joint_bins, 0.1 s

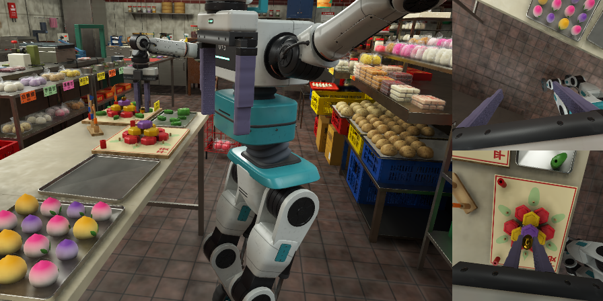R joints 119 106 -114 122 -94 98 139, 287 -476 143, 1 0 -100, -85 53 -1, 25. L joints 9 117 8 113 122 -95 24, 325 408 323, 0 0 -100, 0 -100 0, 128. Torso joints 376. Base. Camera 562 933 467, -40 -85 -34, -91 41 2

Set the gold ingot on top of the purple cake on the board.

127 129 127 129 126 126 128 42 129 128 128 128 128 128 128 255 128 128 128 128
